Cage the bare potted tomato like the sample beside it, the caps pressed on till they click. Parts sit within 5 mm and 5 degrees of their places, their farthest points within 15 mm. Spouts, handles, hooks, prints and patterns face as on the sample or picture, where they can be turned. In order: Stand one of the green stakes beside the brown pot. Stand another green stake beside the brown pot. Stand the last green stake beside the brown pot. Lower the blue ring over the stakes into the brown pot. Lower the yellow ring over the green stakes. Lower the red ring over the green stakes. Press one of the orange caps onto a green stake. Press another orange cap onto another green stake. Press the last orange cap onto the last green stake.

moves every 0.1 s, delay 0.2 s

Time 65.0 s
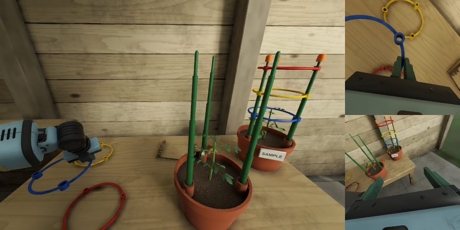C522 R594502194529543586595498469110e614547135 L409601365481584551585488551008e363550285 E532522

L549459496503520495500
L548458495503520495500
L547456493503520495500
L545454492503520494500
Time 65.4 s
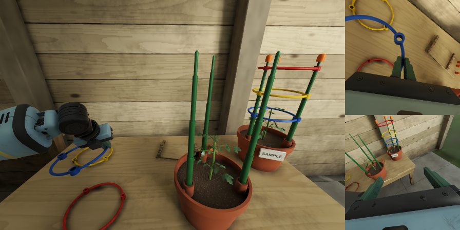C522 R594502194529543586595498469110e614547135 L431583364504583556595480524008e366551291 E532522

L542452491504521494500
Re500500500 L539450489505521495500e517497519
L536448487505520495500
L534446485505520494500
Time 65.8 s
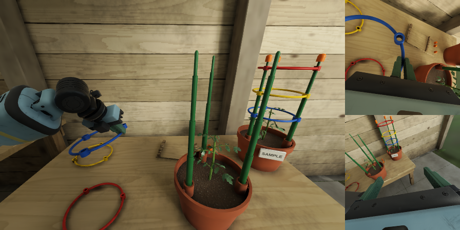C522 R594502194529543586595498469110e614547135 L451563360528579555596471493008e373553300 E532522

L531447484506520494500
L528446483506520495500
Re500500500 L527445481506520495500e526486519
L527445480506519495500e529483518
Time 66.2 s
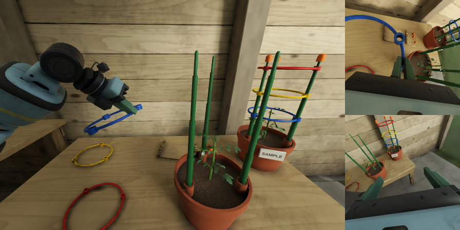C522 R594502194529543586595498469110e614547135 L466540353550571549586466462008e382550309 E532522

L526445479506518496500e532479517
L526447478506518497500e534476515
L528447477506517498500
L530450476506516499500
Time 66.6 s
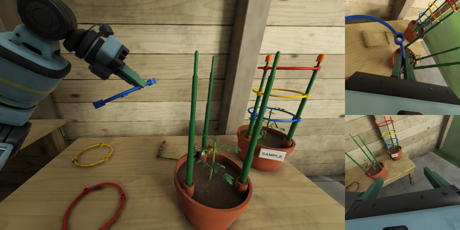C522 R594502194529543586595498469110e614547135 L477516345568563538568465436008e395543317 E532522

L535455475506514501500
L540461475506512503500
L547470476505510506500e548464496
L551479478505507508500e548464491
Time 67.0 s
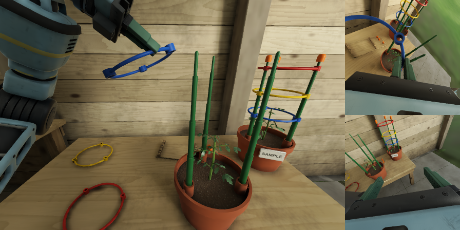C522 R594502194529543586595498469110e614547135 L491494334576560525550471418008e413530322 E532522

L553489480505503510500e549467487
L555496481504501511500e550470483
L556502483504500512500
L555506484504500513500
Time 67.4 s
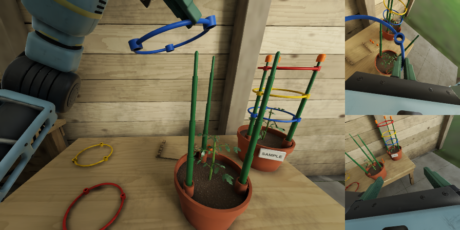C522 R594502194529543586595498469110e614547135 L512484324571568521543483411008e435514318 E532522

L549509487503500511500
L540510489503501509500
L526511493502501505500
L515511496501501503500
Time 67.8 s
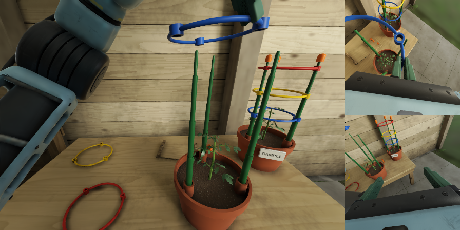C522 R594502194529543586595498469110e614547135 L536486317557579524545495411008e457504308 E532522

L507508499
L504504499
hold
hold
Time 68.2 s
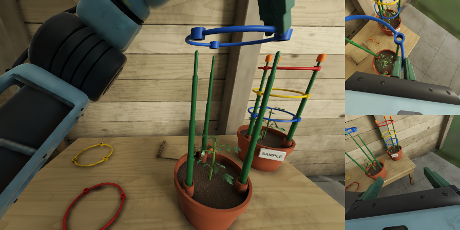C522 R594502194529543586595498469110e614547135 L544491315552582525544500410008e465504305 E532522

hold
L499504501500501500500
L498508501
L498510501500501500500
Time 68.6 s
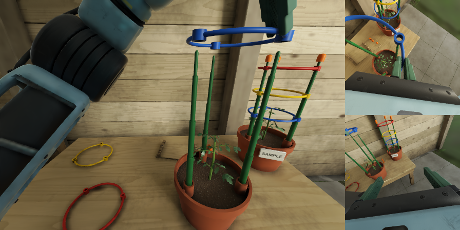C522 R594502194529543586595498469110e614547135 L545491315552581525543500410008e465504305 E532522

L499511501
L500512500
L500515500e494507508
L500523500e491512512
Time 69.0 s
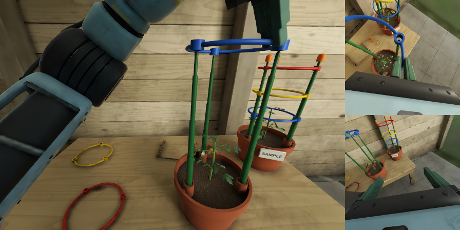C522 R594502194529543586595498469110e614547135 L544496316553581524542500409008e463507308 E532522

L500532500
L500540501
L500543501
L500545500
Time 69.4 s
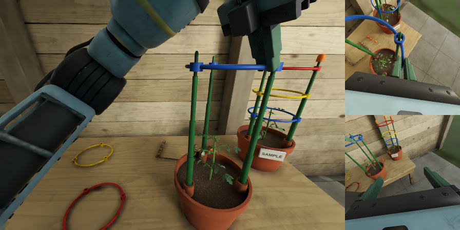C522 R594502194529543586595498469110e614547135 L544507316553581525542500409008e460513314 E532522

L500544499
L500537499e492520510
L500527500e494512506
L500515500
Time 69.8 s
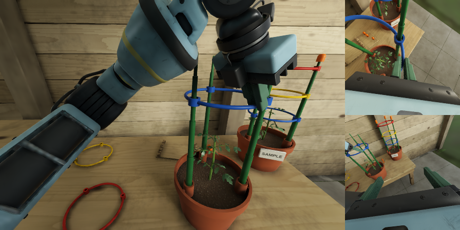C522 R594502194529543586595498469110e614547135 L544527316553581525543500410008e456526321 E532522

L500507500
L500503500
hold
hold
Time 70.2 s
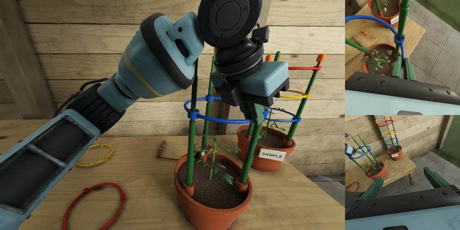C522 R594502194529543586595498469110e614547135 L545533316553581525543500409008e454530323 E532522

L500501500
L500504500499499500500
L499506500
L499507500500500501500
L500510500
